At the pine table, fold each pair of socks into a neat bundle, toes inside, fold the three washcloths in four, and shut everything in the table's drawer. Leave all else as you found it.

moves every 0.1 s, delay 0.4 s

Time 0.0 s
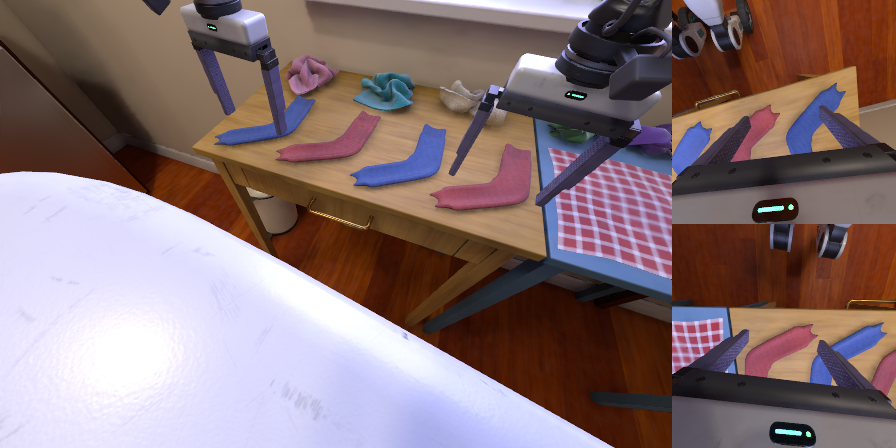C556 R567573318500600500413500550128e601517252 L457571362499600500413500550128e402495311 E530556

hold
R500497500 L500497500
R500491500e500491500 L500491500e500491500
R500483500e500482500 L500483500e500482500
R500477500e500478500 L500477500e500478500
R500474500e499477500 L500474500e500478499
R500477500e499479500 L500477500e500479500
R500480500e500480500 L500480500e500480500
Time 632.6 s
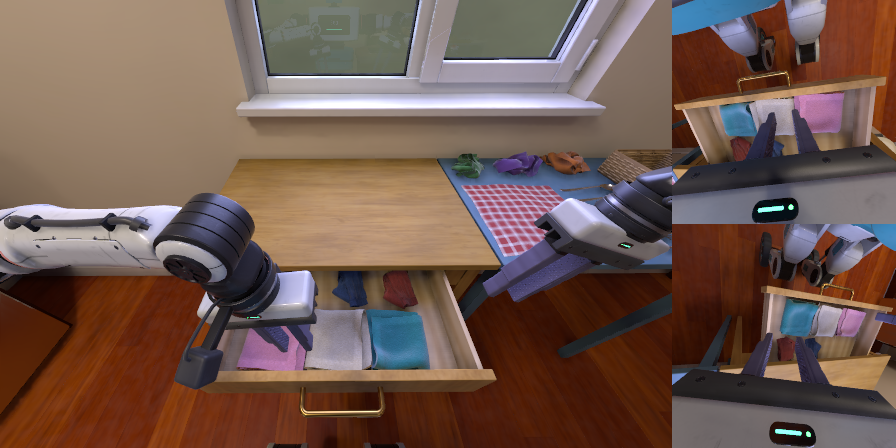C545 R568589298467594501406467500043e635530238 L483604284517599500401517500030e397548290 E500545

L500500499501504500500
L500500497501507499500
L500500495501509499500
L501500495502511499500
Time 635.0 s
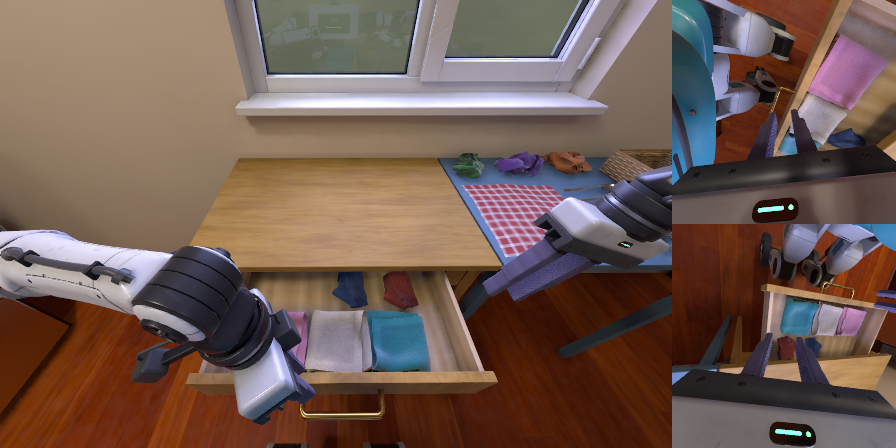C545 R568589298467594500406467500043e635529238 L486610270524597494456516588027e396553287 E500545

L506516494503515498500
L506517495503514499500
L506517496502508499500
L505516497500503499500
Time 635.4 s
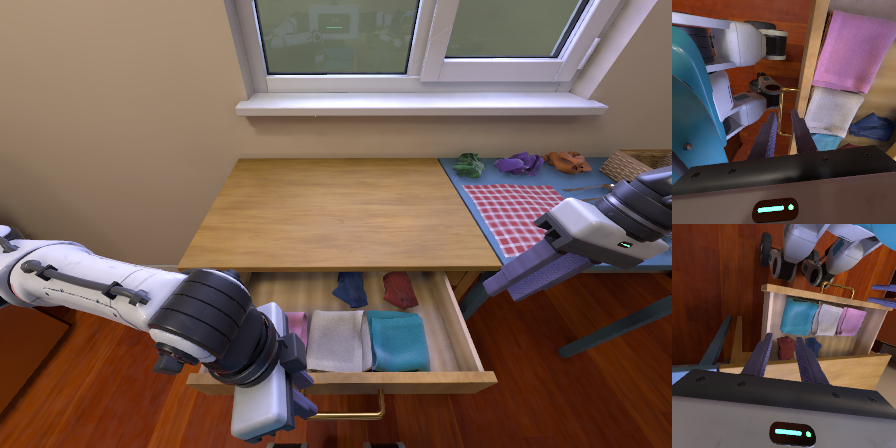C545 R568589298467594500406467500043e635529238 L488615266526596492481514597027e398556287 E500545

L504517498
L504517498
L504515498
L504513499
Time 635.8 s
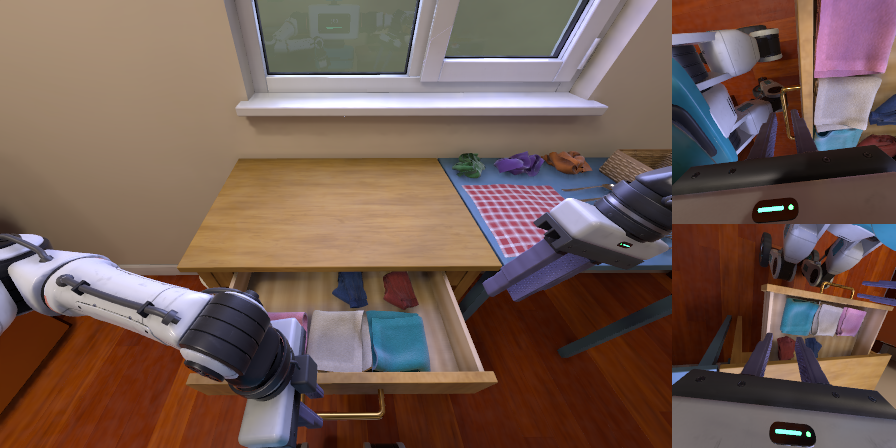C545 R568589298467594500406467500043e635529238 L491623264526596490500510599027e400560288 E500545

L502508500
hold
hold
hold
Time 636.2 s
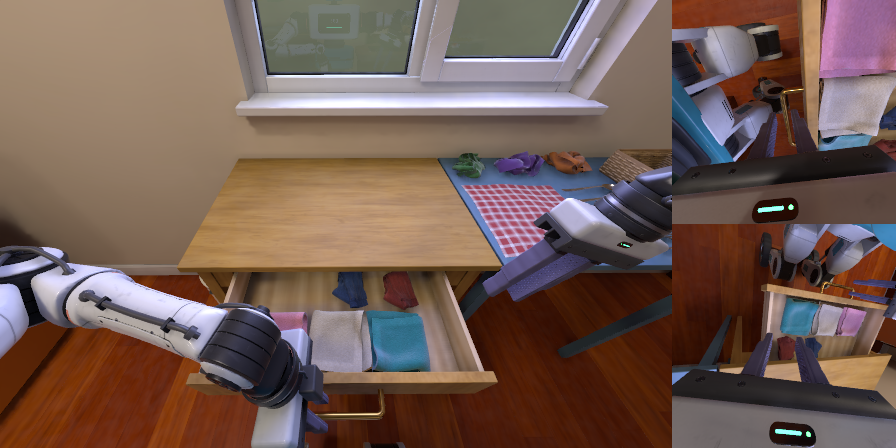C545 R568589298467594500406467500043e635529238 L493630263526596490500511599027e402565287 E500545

L501505499500500500495
L503510498500500500493
L504513498
L504513499
L504512499
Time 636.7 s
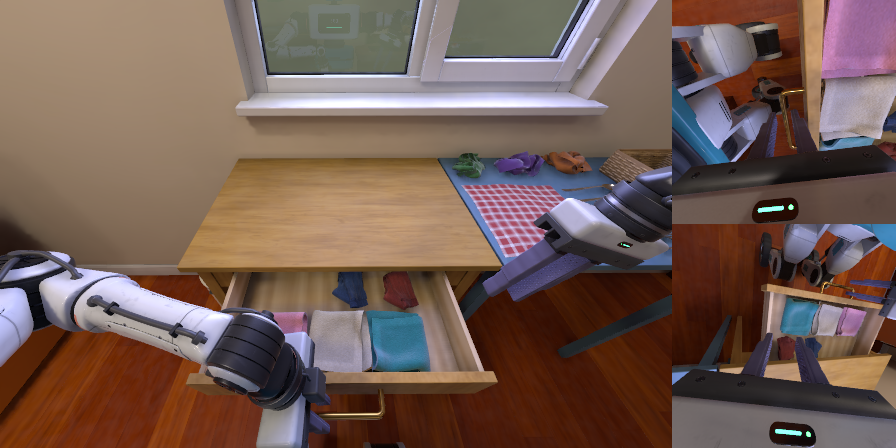C545 R568589298467594500406467500043e635529238 L493632263526596490500511599027e402566286 E500545

L503511499
hold
L500502500
hold
